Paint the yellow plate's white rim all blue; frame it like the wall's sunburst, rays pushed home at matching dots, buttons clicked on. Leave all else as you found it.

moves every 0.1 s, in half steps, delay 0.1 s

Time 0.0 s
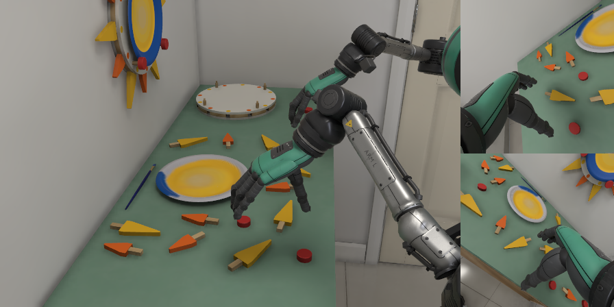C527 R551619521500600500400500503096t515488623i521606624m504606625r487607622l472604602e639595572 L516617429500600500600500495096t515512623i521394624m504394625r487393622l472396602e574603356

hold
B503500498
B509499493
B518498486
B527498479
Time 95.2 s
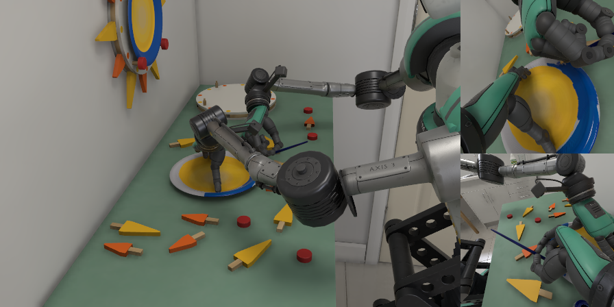C527 R524634510552572453437495422000t517538606i519554608m507545562r490543556l478542551e594615565 L488649511500600500505500400096t515536606i521370607m504371609r487369605l469375583e530600415

R486494549500472500500
R499486534502484499500 Lt501501500
R510490520
R513500518 Lm499497499
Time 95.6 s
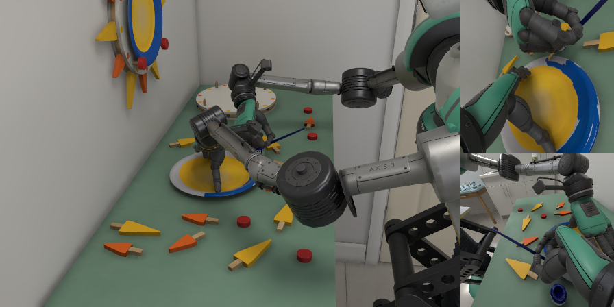C527 R522633520560571464453495412000t517538606i519554608m507545562r490543556l478542551e585612562 L488649511500600500505500400096t515536606i521370607m504371609r487369605l469375583e530600415

R516508501500508500500e528498517 Lt500501500
R520506472500520500500 Lt499500500
R524504448500530500500 Lt499500499
R521500438500534500500 Lt500500499
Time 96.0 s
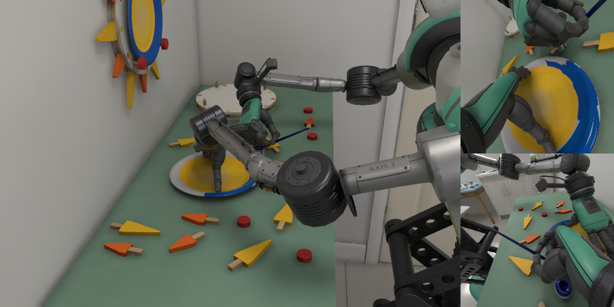C527 R525633520558572461448496415000t517538606i519554608m507545562r490543556l478542551e590611565 L488649511500600500505500400096t515537606i521370607m504370608r487369605l469375583e530600415

R516500437498534501500 Lt499500499
R509500433498534501500 Lt501501499m501499500
R502500445500528500500
R494498470 Lt501501499
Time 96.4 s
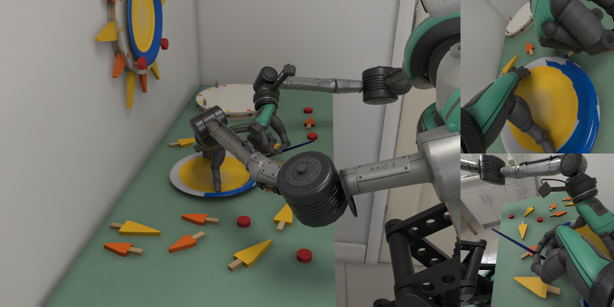C527 R529633506547572449430495429000t517538606i519554608m507545562r490543556l478542551e601613568 L488649511500600501505501400096t514536605i521370607m503369608r487369605l469375583e530601415

R491500504500498500500
R492500537497482499500
R491500558497470499500
R487500564499466498500 Lm501500501
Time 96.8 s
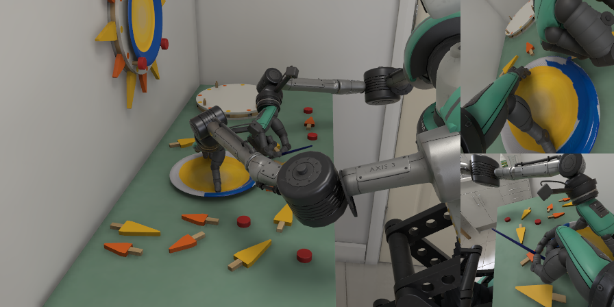C527 R528633505547572448429496430000t517538606i519554608m507545562r490543556l478542551e601613568 L488649511499600501505501400096t515536605i521370607m504369608r487369605l469375583e530601415

R482500562500464500500
R479502562500464500500
R485500532 Lt501502498
R499500485502506499500 Lm500501500
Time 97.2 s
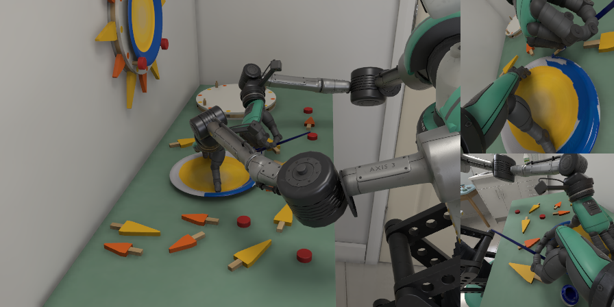C527 R525633518557571460447495415000t517538606i519554608m507545562r490543556l478542551e590612565 L488649511499600501505501400096t515536605i521370607m504369608r487369605l469375583e530601415

R512500447502526499500
R517500434500536500500
R512500434500536500500e556504519
R507502432500538500500 Lm500501501
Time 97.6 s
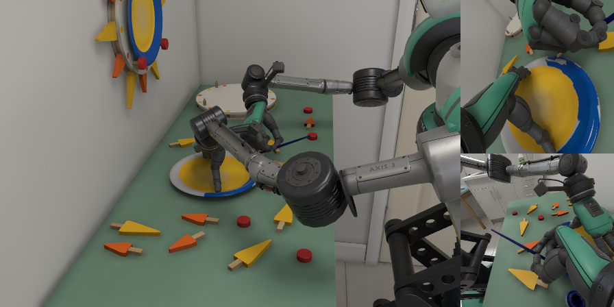C527 R526633511553572454438496422000t517538606i519554608m507545562r490543556l478542551e595613566 L488649511499600501505501400096t515537605i521370607m504369607r487369605l469375583e530601415

R500502445498530501500
R494502470498516501500 Lm501501502
R491502504500498500500
R493502537500480500500
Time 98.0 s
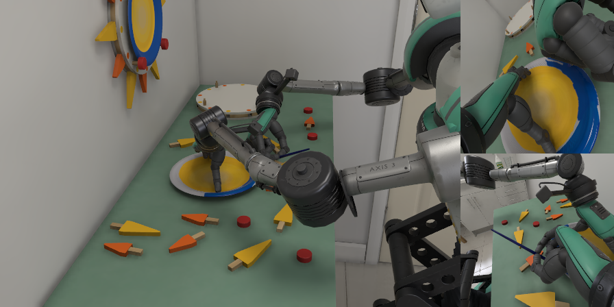C527 R526633500543572445424495435000t517538606i519554608m507545562r490543556l478542551e601614568 L488649511500600501505501400096t515537605i521370607m504369607r487369605l469375583e531601415

R495500558499468498500 Lt500502498
R491500564499464498500
R486498562500464500500
R481500561500462500500
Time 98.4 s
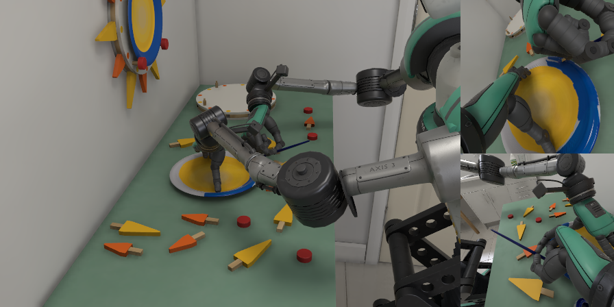C527 R525633510552571453437496423000t517538606i519554608m507545562r490543556l478542551e595613566 L488649511499600501505501400096t515537605i521370607m504369608r487369605l469375583e530601415

R484498548500470500500 Lt501502498
R490500525 Lm500502502
R496500506502496499500
hold
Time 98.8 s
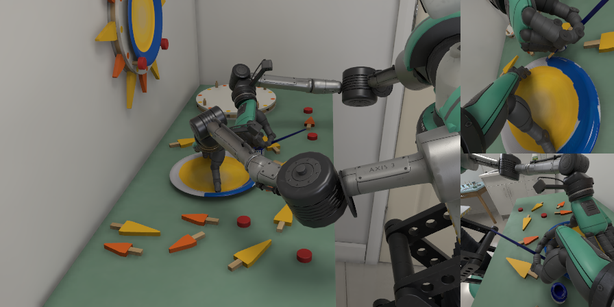C527 R522633520560571464453495412000t517538606i519554608m507545562r490543556l478542551e585611562 L488649511499600501505501400096t515537605i521370607m504369608r487369605l469375583e530601415

hold
R500480500
R501460502496502497500 L501506497
R497454504490510489500 L501496497
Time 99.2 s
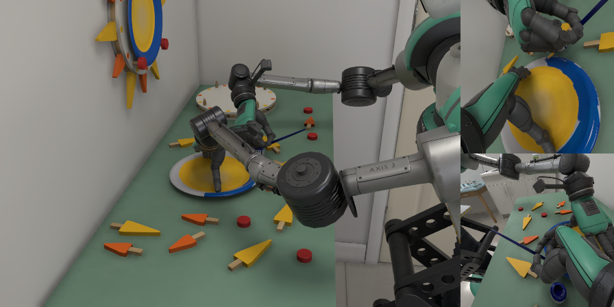C527 R522632520560571464453496412000t517538606i519554608m507545562r490543556l478542551e584611562 L488649511499600501505501400096t515537605i521370607m504369608r487369605l469375583e531601415

R494464505484518481500 L501486497497498499500e494486496
R490468507478522477500 L500484500499488498500m501501500
R491468509475524477500 L500488500500476500500t500500501m500499499
R493470512472524476500 L500494500500470500500
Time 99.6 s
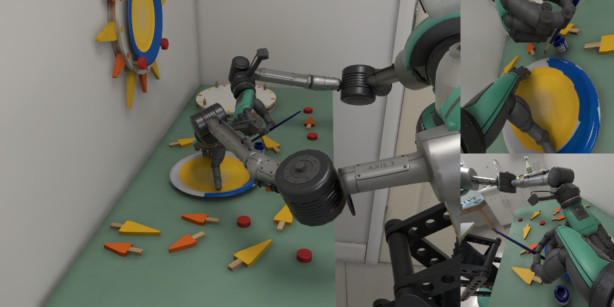C527 R521624520563561452444493417000t517538606i519554608m507545562r490543556l478542551e585610563 L488647511500600500508500400096t515537605i521370607m504371610r487369605l469375583e530599414

R494470514473524477500 L501496502500468500500t500499501m500499499
R495474518472524478500 L499498503500466500500
R494476521472524480500 L501500502500466500500
R494482521472524478500e529508508 L501500502500468500500
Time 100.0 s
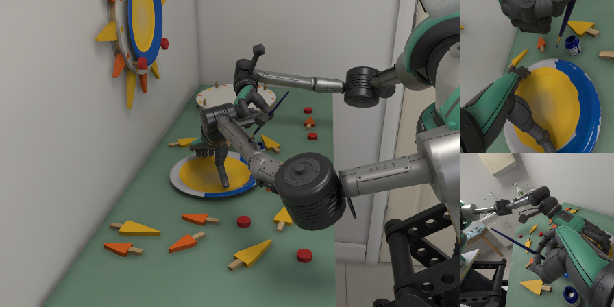C527 R520617523561540432430488430000t517538606i519554608m507545562r490543556l478542551e588612563 L488647511500600500530500405096t515537606i521370607m504370608r487369605l469375583e529599411

R494484521473524477500 L501502502500470500500
R495488522474524475500 L501514502500480500500
R496490524475524477500 L501524502500494500500
R499494525474522479500 L500520500500514500500
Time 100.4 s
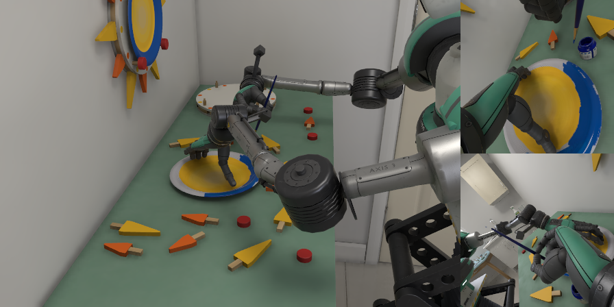C527 R518613526553517417417489445000t517538606i519554608m507545562r490543556l478542551e594614565 L488647512500600500548500412096t515537606i521370607m504370608r487369605l469375583e529600410

R500496522475520481500 L501508497500528500500
R499498521481516485500 L501508497499524498500e496494502
R498500514486512489500 L500508500499512498500t499500501e496496502
R499500507 Le498498501
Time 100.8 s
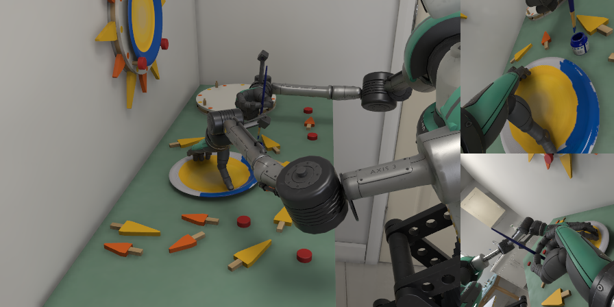C527 R518611531542497409409492459000t517538606i519554608m507545562r490543556l478542551e601617566 L488649512500600501538501407096t516537605i521370607m504370608r487369605l469375583e529600411

Re504508494 Lt498499501
hold
Lt497499501m500499501
Lt497499501
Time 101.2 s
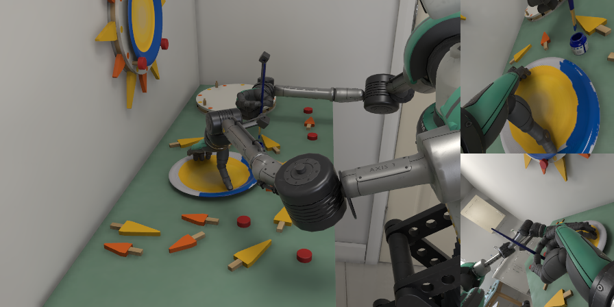C527 R518611532539493408408493461000t517538606i519554608m507545562r490543556l478542551e602618565 L488649512500600501537501407096t516537606i521370607m504370608r487369605l469375583e529599411

R498506501 L501508497497510499500m501499501
R498516501499500498500 L501508497497522499500
R498528501 L501508497499532498500
R499536503 L502508499500536500500
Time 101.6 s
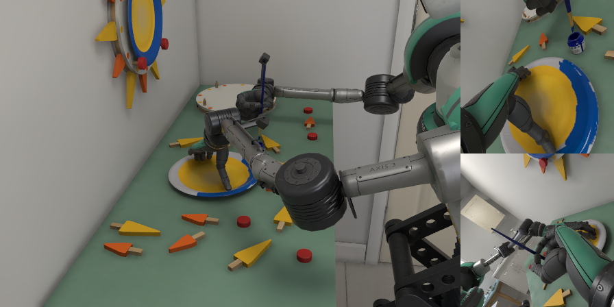C527 R518612532539492408408493461000t517538606i519554608m507545562r490543556l478542551e602618565 L488649512500600500531500405096t515536606i521370607m503369608r487369605l469375583e529599411

R499540503 L501508497500538500500
R498540505 L501508497497538499500
R497532504 L501508497499538498500
L503510496499538498500
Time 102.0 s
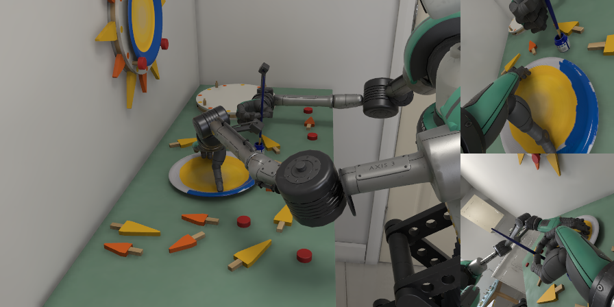C527 R517619532539492408408494461000t517538606i519554608m507545562r490543556l478542551e600620563 L488649512500600500508500400096t515536606i521370607m503369608r487369605l469375583e530599414

R500504500 L504510498500532500500
Lm502501500
R500486500
R499462498 Lm503500500
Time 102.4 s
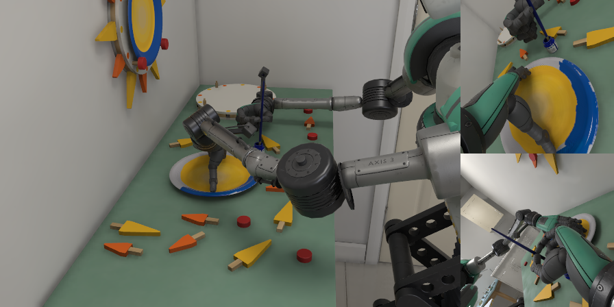C527 R517622532539492408408494461000t517538606i519554608m507545562r490543556l478542551e600621562 L489649512499600501489501401096t515536606i521370607m503369608r487369605l469375583e531599419

R499446494501498502500
R499448489504496505500 L501508497
R497462486511492508500
R497484481518484514500 L501508497499502498500m500501501
